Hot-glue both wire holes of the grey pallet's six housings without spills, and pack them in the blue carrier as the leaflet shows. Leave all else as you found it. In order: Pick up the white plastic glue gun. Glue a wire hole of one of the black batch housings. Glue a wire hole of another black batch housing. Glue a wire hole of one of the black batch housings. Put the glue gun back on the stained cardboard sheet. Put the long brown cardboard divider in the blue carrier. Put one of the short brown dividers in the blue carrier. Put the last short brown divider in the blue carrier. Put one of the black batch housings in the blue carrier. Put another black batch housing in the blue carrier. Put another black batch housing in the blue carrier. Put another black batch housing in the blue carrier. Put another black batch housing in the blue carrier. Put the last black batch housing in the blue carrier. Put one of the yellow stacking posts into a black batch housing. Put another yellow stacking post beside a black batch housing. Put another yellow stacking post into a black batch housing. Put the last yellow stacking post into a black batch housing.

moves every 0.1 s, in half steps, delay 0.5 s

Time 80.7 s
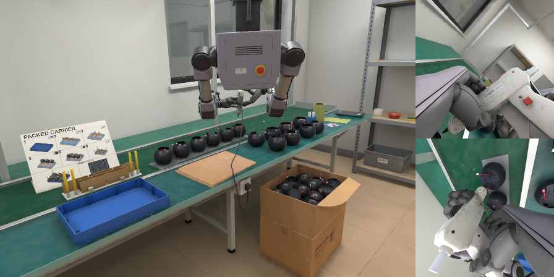C517 R554573724402481502481598501073t515503624i525591625m505591625r485591622l463590609e596582643 L556586739595511469468508405039t515483625i523429625m505429626r488434622l468435609e498582650

R488532501t500510500i500497500m500501500 L488532501i499523493r498504499l499501500
R488522503500500500500t500511500i500496500m500499500 L488522505i499523493r498504499l499502500
R492516502t500509500i500495500m500497500 L490512503i499523493r498504499l499502500
R496508502m500496500r500499500 L496506502i499522493r498504499l499502500
Li499522493r498504499l499502500
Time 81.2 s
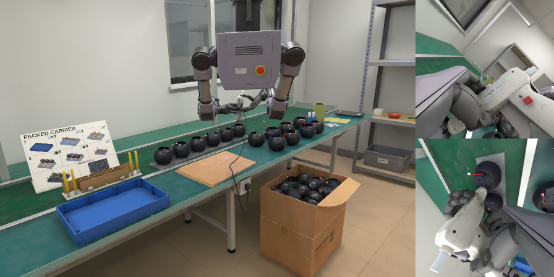C517 R553584720402480500480598500067t515503624i524586626m505585625r486583622l465581609e595584638 L554597735595511469469508405039t516483625i523429625m505429626r488434622l468436609e496584647

Li499522493r498504499l499502500
R500500500 Li499522493r498504499l499502500
Li499522493r498504499l499502499
R502500500 Li499522493r498504499l499502499
L502498500i499522493r498504499l499502500
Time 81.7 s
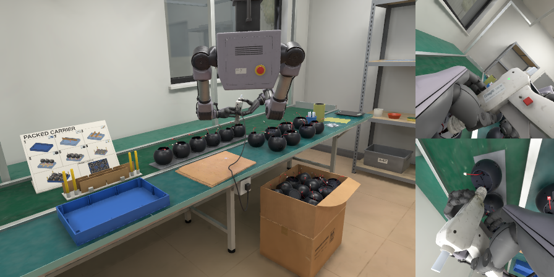C517 R551590720402480500480598500064t514507624i524586626m505586625r486580622l465580609e593584637 L552603735595511469468508405039t515483625i523429625m505429626r488434622l468436609e494583648

R502500500 Li499522493r498504499l499501500
Li499522493r498504499l499502500
Li499522493r498504499l499502500
Li499522493r498504499l499502500
Rt501510500i500494500 Li499522493r498504499l499502500
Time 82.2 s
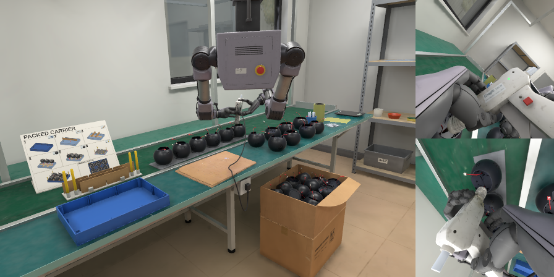C517 R551590720402480500480598500064t514507624i524585626m505585625r486580622l465580609e593584637 L552603735595511469468508405039t515483625i523429625m505429626r488434622l468436608e494583648

R502496500t502520499i499490499m500495499 Li499522493r498504499l499503500
R502492500t503530496i499484499m500492499 Li499522493r498504499l499503499
R502490500t503530495i499484498m500491498 Li499522493r498504499l499502499
R502492500t502530494i499481497m500488498r500498500l500498500 Li499522493r498504499l499502500
R502494500t502528494i498480497m500487498r500495500l501495500 Li499522493r498504499l499502500
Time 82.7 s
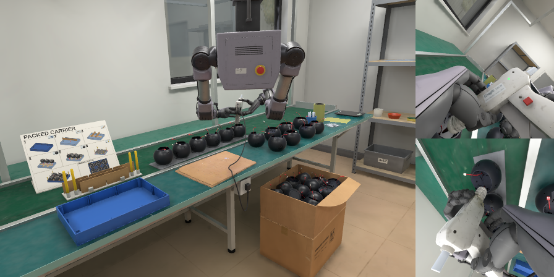C517 R551590720402480500480598500064t514507624i524585626m505585625r486580622l465580609e594584637 L552603735595511469468508405039t515483625i523429625m505429626r488434622l468435609e495583648

R502496500t503528494i498480497m500487498r501493500l501493500 Li499522493r498504499l499502500
Li499522493r498504499l499503500
Li499522493r498504499l499502500
Li499522493r498504499l499502500
Li499522493m500511497r498504499l499502499
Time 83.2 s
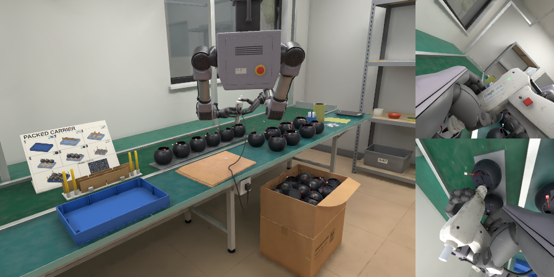C517 R551588720402480500480598500049t515516624i524580625m505580625r486579622l465580609e594584637 L552603735595511470469508405039t515483625i523429625m505429626r487433622l468435609e495583648

Rt501523495i499485498m500491498 Li499522493r498504499l499502499
R500504500t500509499i500494500m500497500 Lt505458486i499522493r498504499l499502500
R498508502t500499500i500501500m500501500 Li499522493r498504499l499501500
Rr500501500l500501500 Li499522493r498504499l499502500
R500502500t500501500r500502500l500502500 Li499522493r498504499l499502500
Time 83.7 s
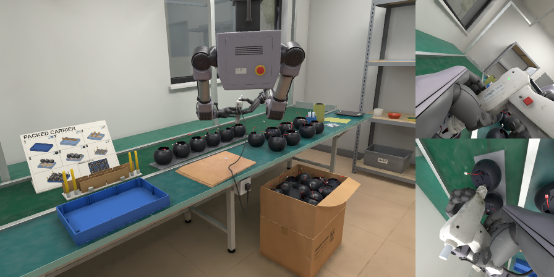C517 R552588720402480500480598500049t515516624i523579625m505579625r487572622l466573609e594584637 L552603735595511470469508405039t516483625i523429625m505429626r488434622l468436609e495583648

Rt500503500i500498500m500499500r500502500 Li499523493r498504499l499502500
Rt500502500i500499500m500500499r500503500l499503500 L500500500i499522493r498504499l499502500
Rt500498500i500503500m500503500r499508500l499507500 Li499522493r498504499l499502499
R502500500t500494500i501506500m500507500r499514500l497513500 L502500500i499522493r498504499l499502499
R506500500t500492500i501508500m500508500r499514500l497512499 L506498500i499523493r498504499l499502500
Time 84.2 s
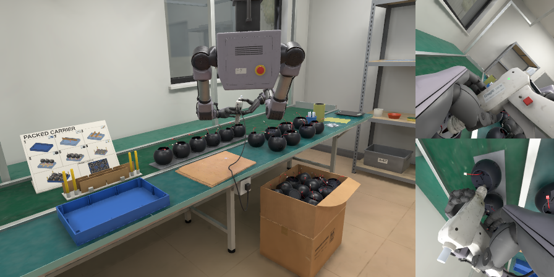C517 R551589720402480500480598500058t515510624i524583626m505583626r487573622l466573609e594584637 L552603735595511469469508405039t515483625i523429625m505429626r488434622l468435609e495583648

R514502503t500504500i500499500m500499500r500500499l500499500 L514496503i499523493r498504499l498501500
R523502515t500512500i499493500m500494500l501494500 L525494516i499523493r498504499l498501500
R532500528t500513500 L534496528i499522493r498504499l499502500
R536500534 L536496534i499522493r498504499l498502500
R530502530r500499501 L530500530i499522493r498504499l499502500
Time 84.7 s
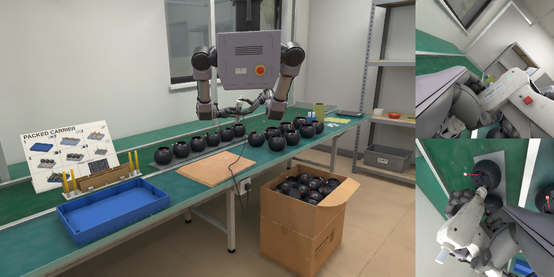C517 R552589720402480500480598500068t515506625i524589626m505589626r486582622l464583610e594584637 L552603735595511469469508405038t516483625i523429625m505429626r488434622l468436608e495583648

R515506521 L515502521i499522493r498504499l499502500
R503506514 L503502514i499522493r498504499l499503500
L498500508i499522493r498505499l499503499
R500500502 Li499522493r498505499l499503499
Li499522493r498505499l498503499
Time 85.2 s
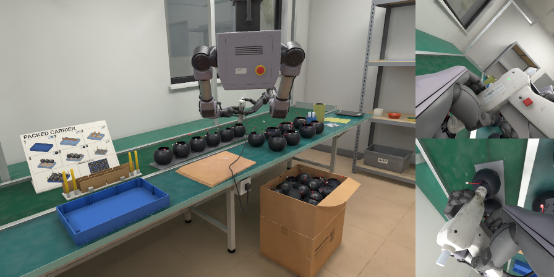C517 R558589725402480499480598500065t515509625i524588626m505588626r486583621l465582609e601583642 L559603740595511469468508405039t515483625i523429625m505429626r487433622l468435609e499580654

Lt507458486i499522493r498505499l498502500
Li499522493r498505499l498501500
Rt502508499 Lt507458485i499522493r498505499l498502500
R500500500 L498498498i499522493r498505498l498502500
R498500498 Li499522493r498505498l498502500
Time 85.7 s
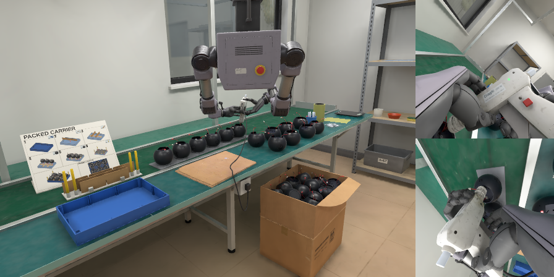C517 R560590728402480500480598500064t514509625i524588626m505588626r486582622l464583609e603581645 L561603743594511469468508405039t514483625i523429625m505429626r487433622l468435609e500577658

Li499522493r498505499l498502500
Li499522493r498504499l498502500
Li499522493r498504499l498502500
Li499522493r498505499l498502500
Li499522493r498505499l498502500
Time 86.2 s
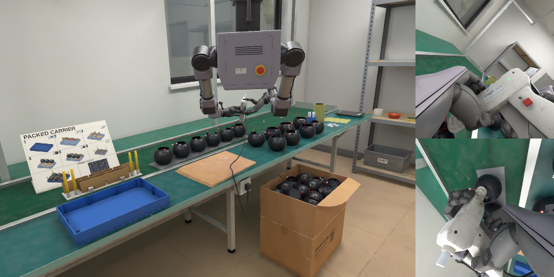C517 R560590728402480500480598500064t515508624i524588626m505588626r486582622l464583609e603581645 L561603743595511469468508405039t515482625i523429625m505429626r487433622l468434609e500577658

R502500502 Lt508458486i499522493r498505499l498503500
L502498502i499522493r498505499l498503500
Li499522493r498505499l498503499
Lt507458485i499522493m500512496r498505499l498503499
L500498500i499522493r498505499l498502500
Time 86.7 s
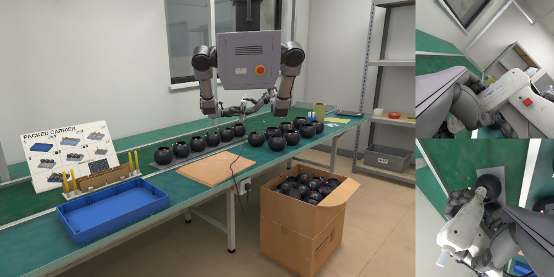C517 R560590727402481500481598500064t515508624i524588626m505588626r486582622l464583609e602582644 L561603743595511469468508405039t515483625i523429625m505429626r487433622l468434609e500577658

Li499522493r498505499l498501500
R500498500t502515499i499494500m500496499 Li499522493r498505498l498502500
R502494500t503525497i499489500m500493499 Li499522493r498505498l498502500
R502492500t503532495i499485499m500492499 Li499522493r498505499l498502500
R502492500i499485499m500492499 Li499522493r498504499l498502500
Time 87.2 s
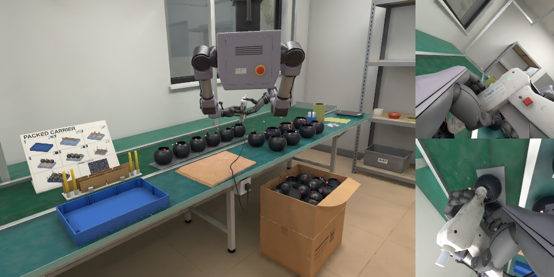C517 R560590728402481500481598500065t515508624i524588626m505587626r486582622l464583609e603582645 L561603743595511469468508405039t515483625i523429625m505429626r487433622l468435608e500577658

R502494500t503529494i499482498m500488498r500497500l501497500 Li499522493r498504499l498502500
R502496500t503527494i499481498m500487498r500495500l501494500 Li499522493r498505499l498503500
Rt503527493i499481497m500487498r501494500l501494500 Li499522493r498505499l498503499
R502498502t503528492l501496500 Li499522493r498505499l498503499
Rm500489498 Li499522493r498505499l498502500
